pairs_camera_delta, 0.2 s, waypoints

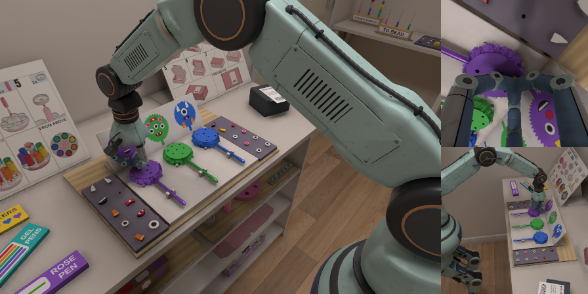R -230 47 809, -4 78 62, -72 -45 52, 0, tips 0 -6 132, 5 3 132, -6 3 132. Base. Camera 606, 4 -78 -62

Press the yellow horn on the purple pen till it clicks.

position x=+0 y=+10 z=+8 rotation rx=-0.3 ry=+0.3 rz=-0.4 grip=+19 thumb thumb_x=+0 thumb_y=+18 thumb_z=-16 index index_x=-24 index_y=-14 index_z=-26 middle middle_x=+24 middle_y=-13 middle_z=-25 | base forward=+0 left=+0 turn_left=+0.0
